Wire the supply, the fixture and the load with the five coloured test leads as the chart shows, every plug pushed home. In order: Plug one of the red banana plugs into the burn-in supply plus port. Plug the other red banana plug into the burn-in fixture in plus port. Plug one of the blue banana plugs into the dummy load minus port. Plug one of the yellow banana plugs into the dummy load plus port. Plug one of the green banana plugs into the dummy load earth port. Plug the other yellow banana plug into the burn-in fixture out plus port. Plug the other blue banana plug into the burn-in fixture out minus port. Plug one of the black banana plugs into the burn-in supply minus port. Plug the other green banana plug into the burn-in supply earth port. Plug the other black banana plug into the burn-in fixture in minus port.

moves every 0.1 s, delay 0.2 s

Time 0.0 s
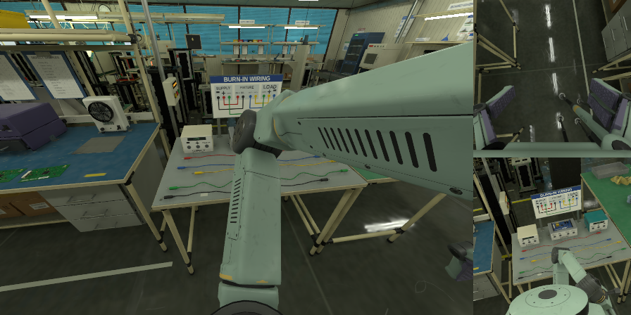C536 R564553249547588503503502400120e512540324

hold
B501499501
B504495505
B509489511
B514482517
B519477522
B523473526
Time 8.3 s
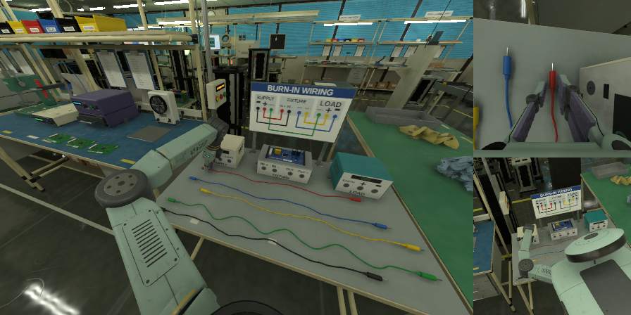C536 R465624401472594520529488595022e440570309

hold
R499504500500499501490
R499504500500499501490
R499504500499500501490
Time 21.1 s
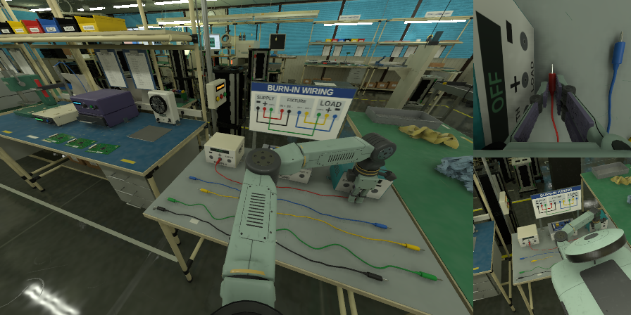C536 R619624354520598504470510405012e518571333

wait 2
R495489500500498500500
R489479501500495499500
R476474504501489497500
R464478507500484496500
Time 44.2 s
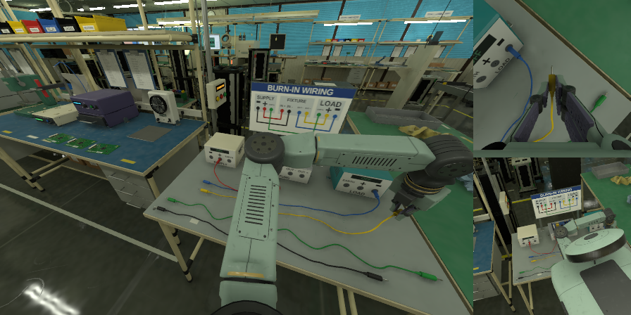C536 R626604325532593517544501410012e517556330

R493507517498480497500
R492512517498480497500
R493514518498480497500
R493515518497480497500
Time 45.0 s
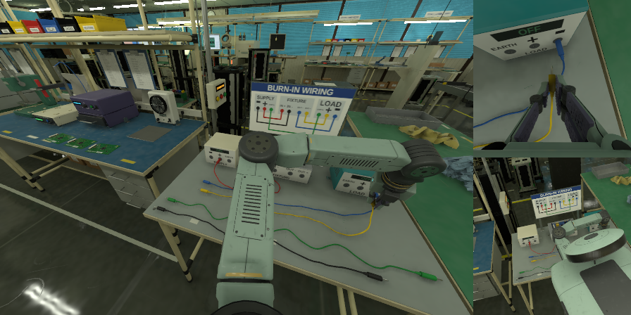C536 R620612339527592527586490449012e514558331

R504506516499490498500
R503503510499494499500
hold
R500500500
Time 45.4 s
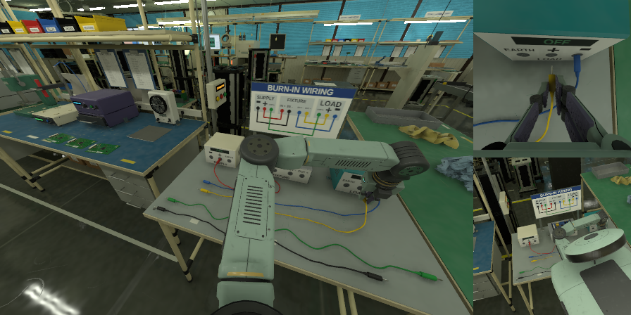C536 R621615347525592530593486466012e515560331

hold
hold
R501499501
R502499503499500501500
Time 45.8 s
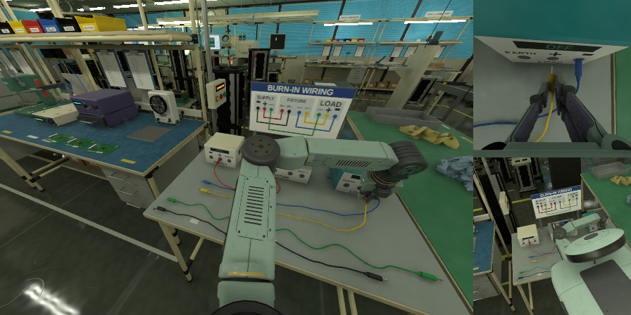C536 R621616347525592530593485467012e515560331

R502499503
R502500503498500501500
R502499504
R502499504499500500500
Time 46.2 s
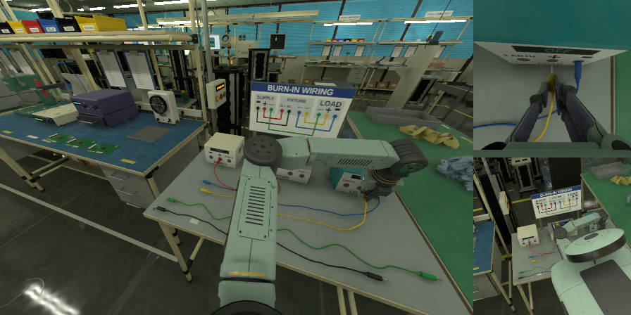C536 R622615348524593528593486467012e517560331

R502499505
R502500505
R502500506
R502500506
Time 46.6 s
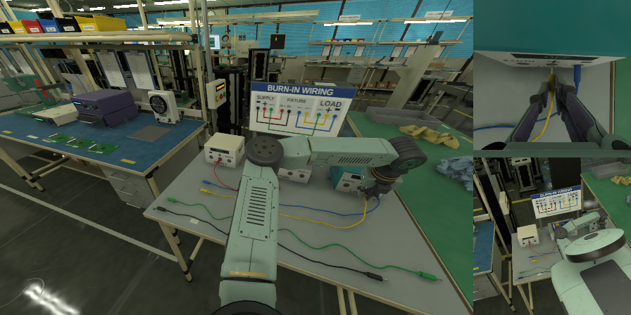C536 R623615350524593527593486468012e518561331

R502500506
R502500506
R502500507
R502500507
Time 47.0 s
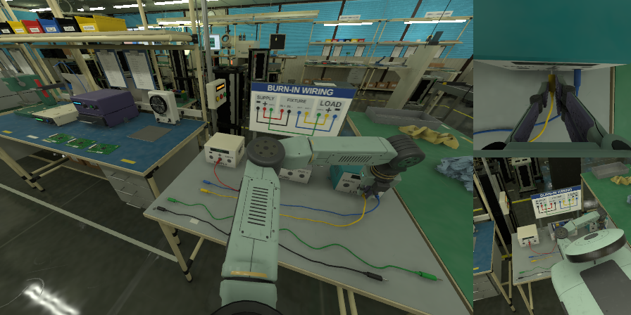C536 R623615352524593527593486468012e519561331

R503500509
R503500510
R503500509501499499500
R500501500501500499500
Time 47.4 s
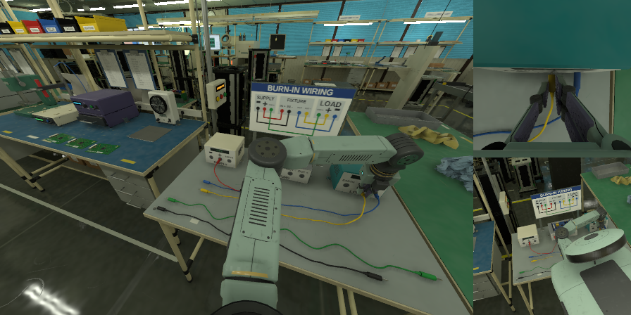C536 R624615354523594525593486467012e520562331

R499501497501500500500
hold
hold
hold
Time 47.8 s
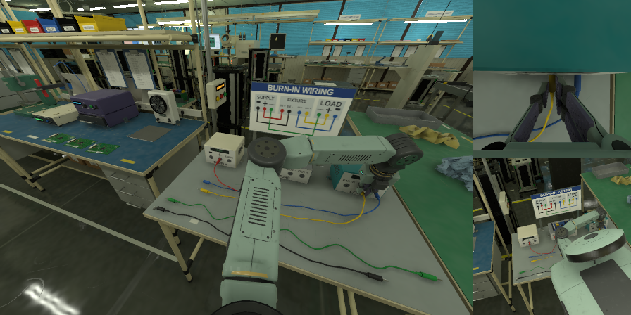C536 R624615354524593527594486468012e519561331

hold
R500500500500500500500
hold
hold
hold
R500500499500500500510
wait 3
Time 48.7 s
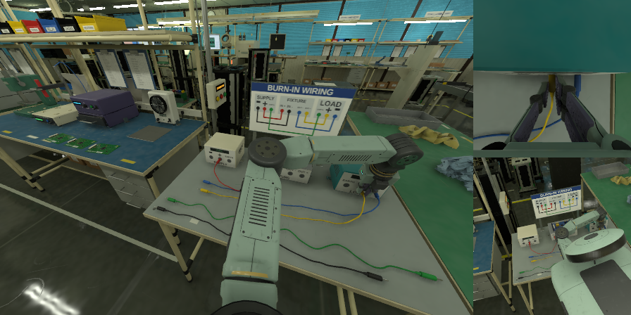C536 R624615354523593527594486468015e519561331

R499497498
R498490491500501500500
R496484483500505501500
R496486478502511502500
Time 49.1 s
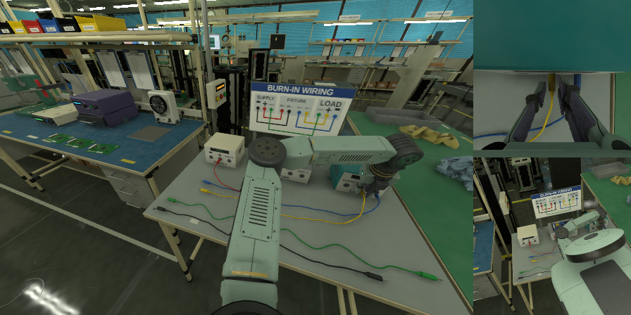C536 R624614353523593527594486468022e519561331

R497492476503515502500
R498496476503518503500
R498496475502518503500
R498496474502519503500
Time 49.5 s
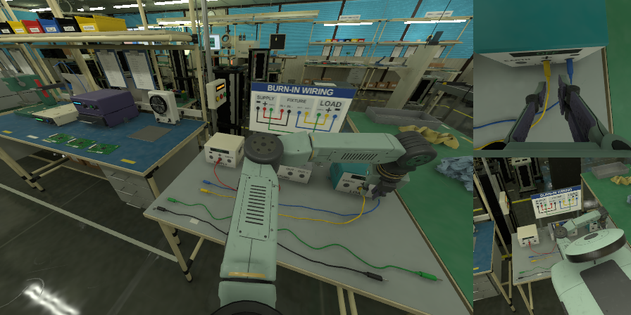C536 R622610345525593526589488455022e517558330

R498496474503519503500
R498497475503519503500
R498498475502519503500
R497500475502519502500
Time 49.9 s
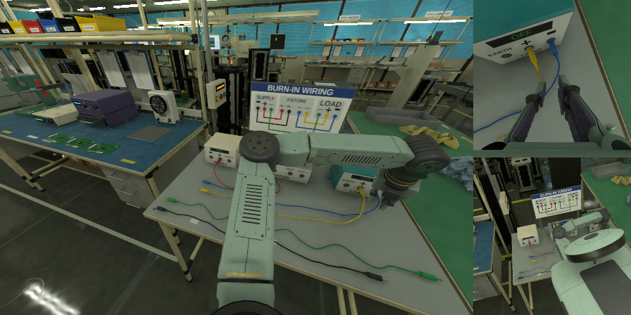C536 R621608334528593523572495430022e514556330

R497501474502519502500
R498502474501519501500
R499503475501519501500
R498504476501519501500
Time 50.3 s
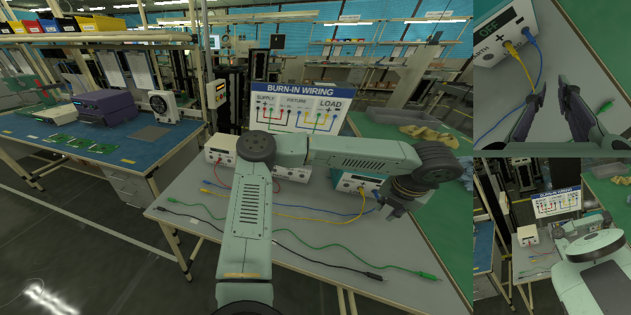C536 R620608323531593518551500414022e513557331

R498504475501519501500
R498506475500520501500
R498508475499520501500
R498509475499519500500
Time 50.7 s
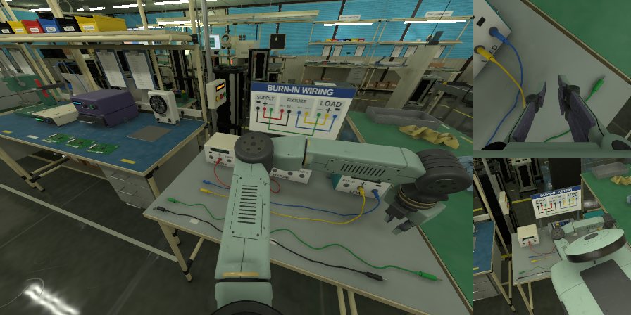C536 R620609313534593511525502403022e512559331

R498509475499519500500
R497509475499519500500
R498509476499519500500
R498509476500519500500
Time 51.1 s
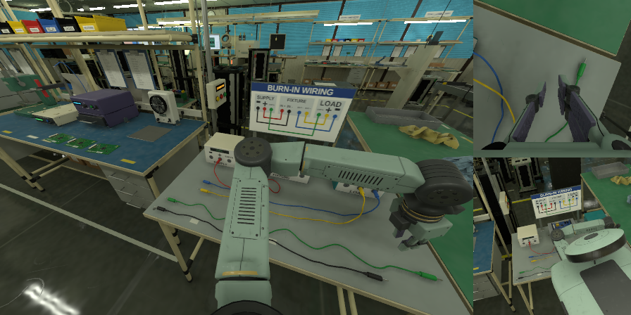C536 R619612304535594501501501400022e512563332

R498508479500516500500
R498506483499513500500
R499505488499509500500
hold
